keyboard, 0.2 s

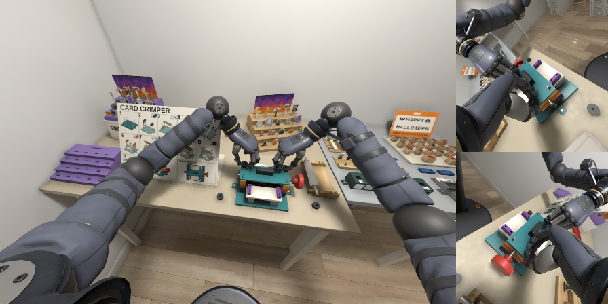R 210 409 373, 0 100 0, -99 0 -11, 20, tips 15 28 125, 24 64 126, 6 62 125, -10 41 60, -21 40 54. L 60 410 391, 0 100 0, -93 0 37, 22, tips 15 -29 124, 23 -66 125, 6 -66 126, -10 -40 66, -21 -39 59. Base. Camera 522, 0 67 74, 100 0 0

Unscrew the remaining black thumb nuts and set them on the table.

R> q9 z3 thumb 0 -3 1 index 0 3 0 middle 0 3 0 little -1 0 1 L> x17 thumb 1 -8 -2 index 0 6 -1 middle 0 2 -2
